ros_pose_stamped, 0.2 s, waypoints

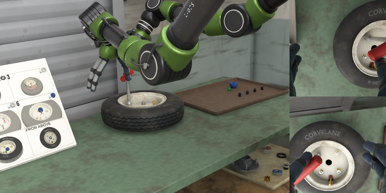R 780 -97 175, 21 -1 -98, -3 -100 0, 91, tips 0 -56 145, 12 53 146, -12 53 147. L 710 84 174, 21 -1 -98, -3 -100 0, 126, tips 0 77 144, 12 -74 146, -12 -74 146. Base. Camera -344 849 505, 72 -63 -29, -66 -75 -4
right_pose: {position: {x: 0.7798, y: -0.0970, z: 0.1746}, orientation: {x: 0.994, y: -0.014, z: 0.106, w: 0.001}}
right_gripper: {position: 0.0912}
right_thumb: {thumb_x: 0.0000, thumb_y: -0.0555, thumb_z: 0.1453}
right_index: {index_x: 0.0115, index_y: 0.0529, index_z: 0.1464}
right_middle: {middle_x: -0.0115, middle_y: 0.0526, middle_z: 0.1469}
left_pose: {position: {x: 0.7095, y: 0.0842, z: 0.1737}, orientation: {x: 0.994, y: -0.017, z: 0.105, w: 0.002}}
left_gripper: {position: 0.1261}
left_thumb: {thumb_x: 0.0000, thumb_y: 0.0769, thumb_z: 0.1444}
left_index: {index_x: 0.0115, index_y: -0.0741, index_z: 0.1464}
left_middle: {middle_x: -0.0115, middle_y: -0.0740, middle_z: 0.1465}
base: {forward: 0.0000, left: 0.0000, turn_left: 0.000}

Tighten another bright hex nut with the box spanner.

right_pose: {position: {x: 0.7792, y: -0.0981, z: 0.1742}, orientation: {x: 0.994, y: -0.013, z: 0.105, w: 0.002}}
right_gripper: {position: 0.0891}
right_thumb: {thumb_x: 0.0000, thumb_y: -0.0531, thumb_z: 0.1455}
right_index: {index_x: 0.0115, index_y: 0.0533, index_z: 0.1471}
right_middle: {middle_x: -0.0115, middle_y: 0.0525, middle_z: 0.1468}
left_pose: {position: {x: 0.7102, y: 0.0857, z: 0.1735}, orientation: {x: 0.994, y: -0.014, z: 0.105, w: 0.001}}
left_thumb: {thumb_x: 0.0000, thumb_y: 0.0734, thumb_z: 0.1457}
left_index: {index_x: 0.0115, index_y: -0.0737, index_z: 0.1463}
left_middle: {middle_x: -0.0115, middle_y: -0.0734, middle_z: 0.1468}
base: {forward: 0.0000, left: 0.0002, turn_left: 0.000}
